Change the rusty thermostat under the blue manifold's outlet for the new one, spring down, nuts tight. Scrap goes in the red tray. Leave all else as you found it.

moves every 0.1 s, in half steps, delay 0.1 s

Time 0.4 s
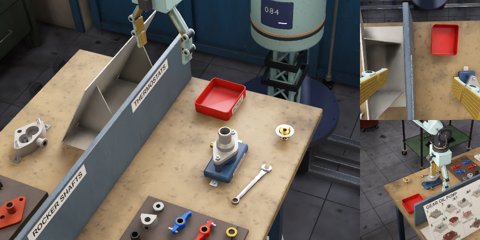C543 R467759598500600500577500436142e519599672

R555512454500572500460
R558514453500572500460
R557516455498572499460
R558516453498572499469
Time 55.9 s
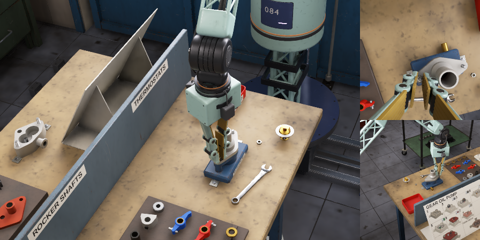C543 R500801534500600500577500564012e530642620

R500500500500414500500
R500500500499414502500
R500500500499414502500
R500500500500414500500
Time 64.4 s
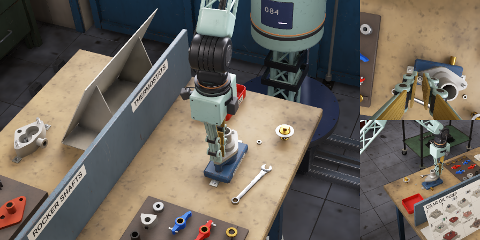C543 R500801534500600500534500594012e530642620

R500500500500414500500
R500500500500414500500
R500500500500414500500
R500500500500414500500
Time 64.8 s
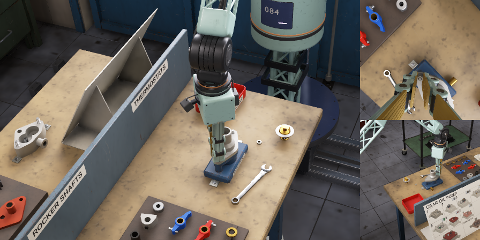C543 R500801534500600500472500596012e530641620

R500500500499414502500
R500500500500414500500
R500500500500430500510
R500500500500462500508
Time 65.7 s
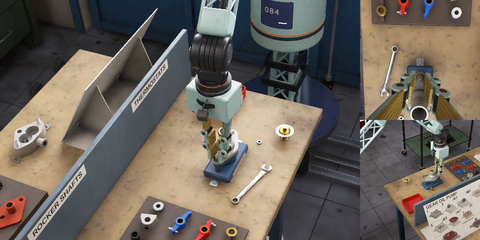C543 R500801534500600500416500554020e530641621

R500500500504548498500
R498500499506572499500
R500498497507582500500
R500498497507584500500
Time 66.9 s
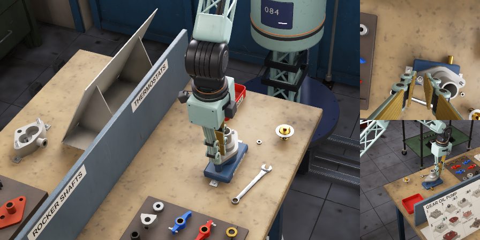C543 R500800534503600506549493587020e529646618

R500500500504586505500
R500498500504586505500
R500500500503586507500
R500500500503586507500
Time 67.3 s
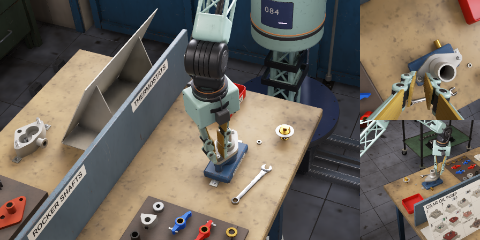C543 R500800534503600506591494542020e529646618

R502500501504586505500
R498500499502586504500
R500502500502586504500
R500500500503586507500
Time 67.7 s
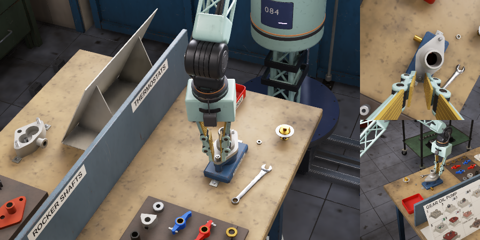C543 R500800534503600506598498480020e529646618

R500500500504586505500
R500500500504586505500
R500500500502586504500
R500500500501586506500
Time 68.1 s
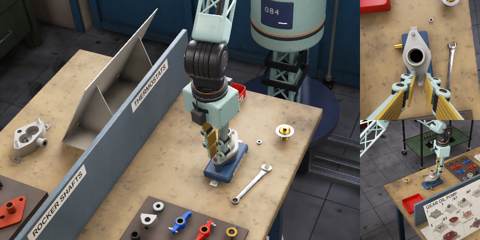C543 R500800534503600507568503427020e529646618

R500500500503586507500
R500498500504586505500
R501500498504586505500
R499500502501586506500
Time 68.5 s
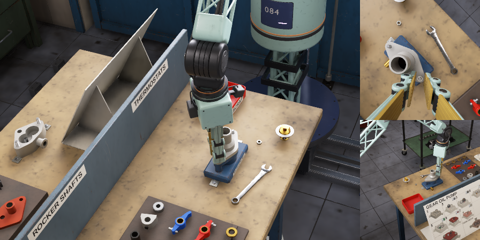C543 R500800534503600506520506402020e529646618

R502502501498584506500
R500500503498582506500
R500500500495584507500
R500502500495584507500
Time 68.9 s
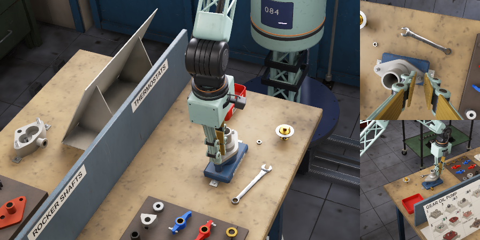C543 R500800534502600504454505412020e529644619

R502502501494582505500
R502502501495568504500
R502500501497536500500
hold
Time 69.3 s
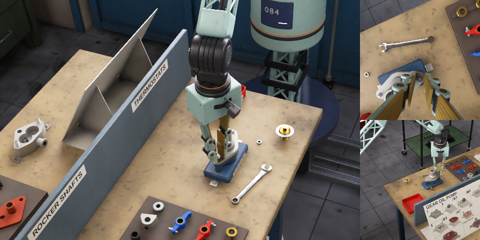C543 R500801534500600500413500450020e530642620

R498500499500500500500
hold
R500500500
R502500501500500500487
hold
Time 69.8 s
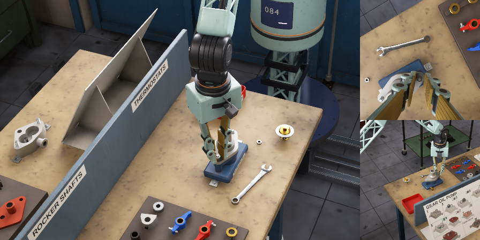C543 R500801534500600500411500455020e530641621

R500500500
hold
hold
hold
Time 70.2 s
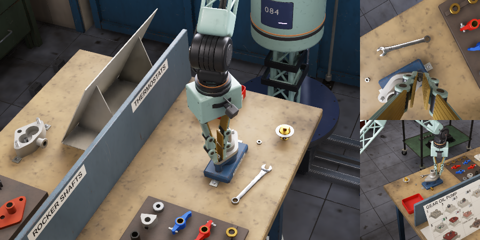C543 R500801534500600500411500455012e530641621

R500502500500484500500
R500500500500452500500
R500500500500424500500
R500500500500414500500
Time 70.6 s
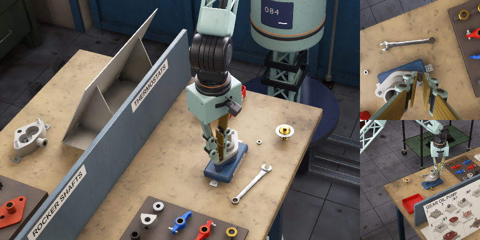C543 R501801534500600499423500436012e530641621

R500500500502414501500
R500500500502414501500
R500500500500414500500
R500500500500414500500
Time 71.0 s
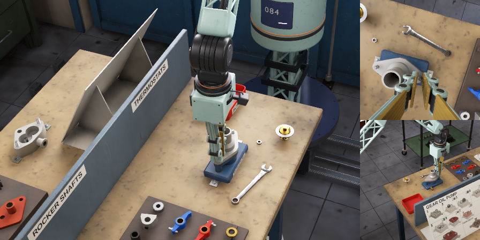C543 R501801534500600500475500403012e530641620

R500500500500414500500
R498500499500414500500
R498500499500414500500
R498500499500414500500
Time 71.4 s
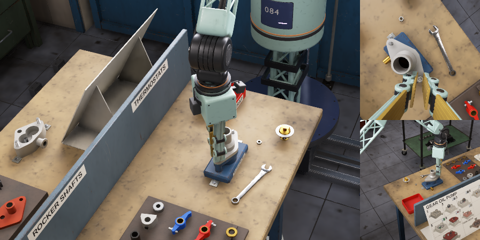C543 R501800534500600500529500404012e530641621

R500500500499414502500
R500500500499414502500
R500500500499414502500
R498500499502414501500
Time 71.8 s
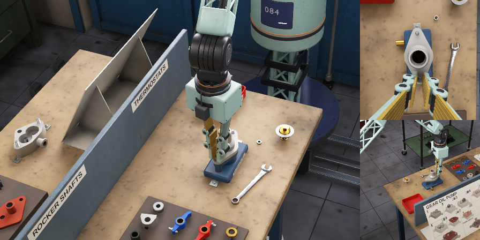C543 R500800534500600499584500445012e530641621

R498500499502414501500
R500500500500414500500
R500500500500414500500
R500500500500414500500
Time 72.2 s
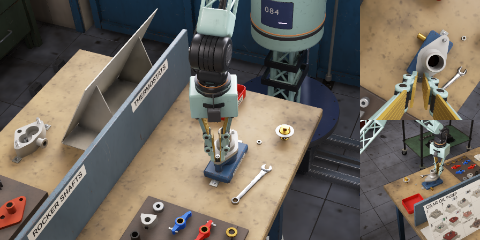C543 R500800534500600500600500504012e530641620

R500500500500414500500
R500500500499414502500
R500500500500414500500
R500500500500412500500
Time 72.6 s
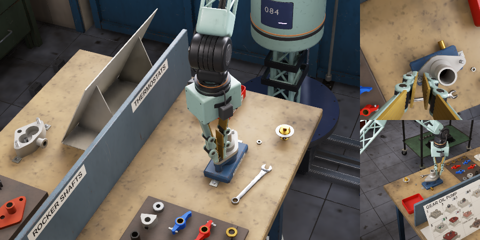C543 R500800534500600500579500562012e530641621

R500500500500414500500
R500500500499414502500
R500500500500414500500
R500500500500414500500
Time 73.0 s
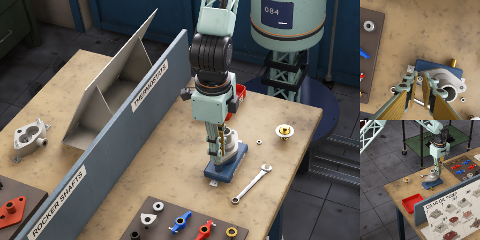C543 R500800534500600500535500594012e530641621

R500500500500414500500
R500500500499414502500
R500500500500414500500
R500500500500414500500
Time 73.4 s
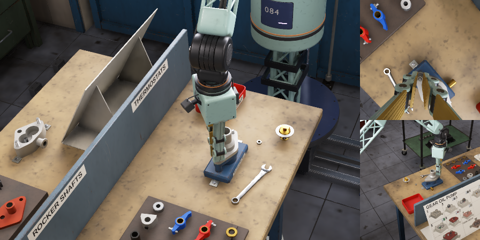C543 R500800534500600500466500594012e530641621

R500500500500414500500
R500500500500416500510
R500500500500442500508
hold
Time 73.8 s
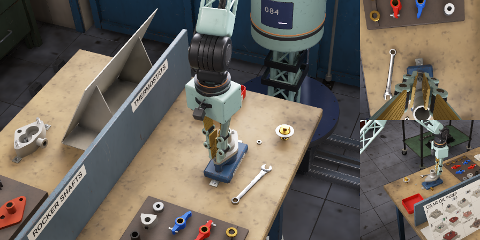C543 R500800534500600500419500558015e530641621

R500500500500496500500
R500500500500502500500
R500500500503528500500
R500500500506560499500
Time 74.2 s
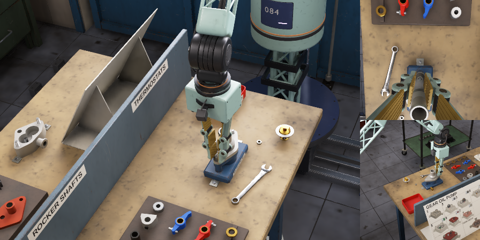C543 R500800534500600500417500556020e530641621

R500500497506578499500
R500498497507584500500
R498498499507584500500
R498500499507584500500
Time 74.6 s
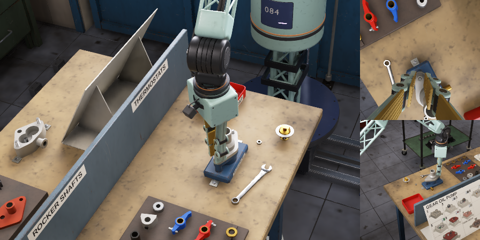C543 R500800534502600504459497591020e530643619

R500502500506584502500
R501500498504584505500
R500500500504586505500
R499498502504586505500
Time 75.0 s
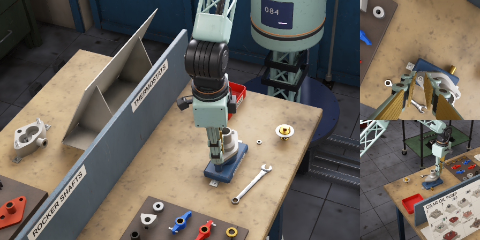C543 R500800533503600506519493598020e529646618

R500500500502586504500
R502500501501586506500
R500500500503586507500
R500498500504586505500
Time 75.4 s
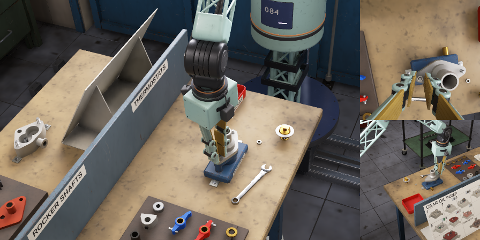C543 R500800534503600506573494568020e529645618

R501502498504586505500
R500500500504586505500
R500500500501586506500
R500500500501586506500
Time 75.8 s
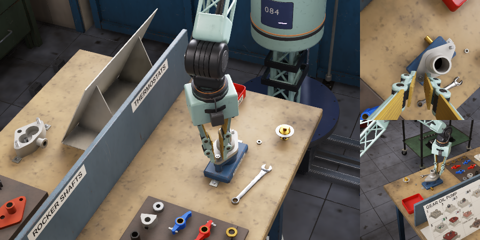C543 R500800533503600507599496513020e529646618

R499498502504586505500
R498500499504586505500
R500502500504586505500
R502500501501586506500
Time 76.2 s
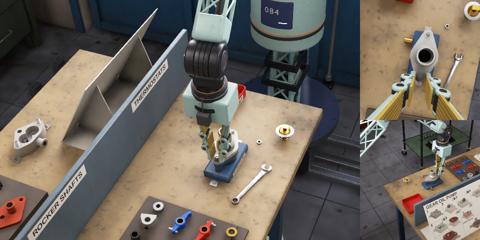C543 R500800534503600507588500453020e529646618

R500500500501586506500
R500500500504586505500
R500500500504586505500
R500500500502586504500
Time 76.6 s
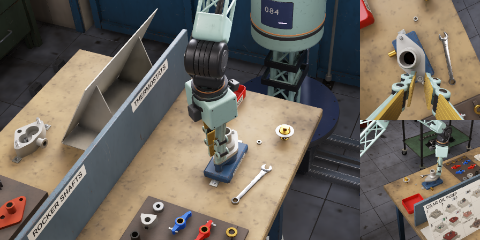C543 R500800534503600506544504410020e529645618

R500498500501586506500
R500500500504586505500
R500502500501584506500
R500502500498584506500
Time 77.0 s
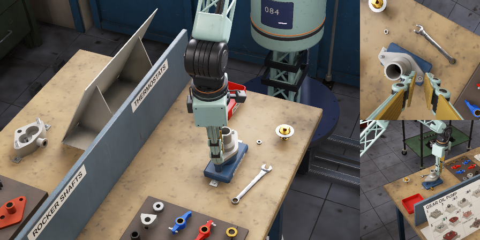C543 R500800534503600506483507402020e529645618

R502500501495582507500
R502500501495582507500
R500502503497584505500
R500500500495582504487
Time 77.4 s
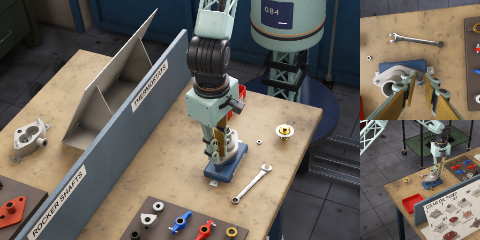C543 R500800534501600502430502428020e529643619

R500502500496556502500
R502500501497524500500
hold
R500498500500496500500
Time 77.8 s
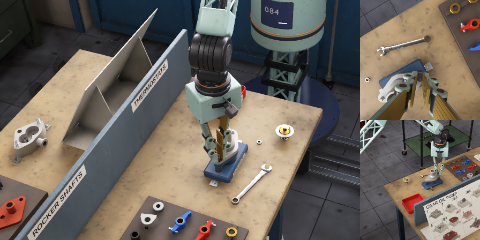C543 R500801534500600499411500455012e530641621

R500498500502472501500
R500498500500440500500
R500498500500420500500
R500498500500414500500
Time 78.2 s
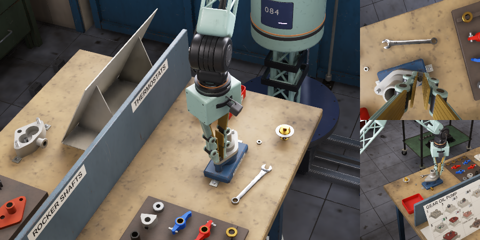C543 R500801534500600500427500432012e530641620

R500498500502414501500
R500498500500414500500
R500498500500416500500
R500498500500416500500
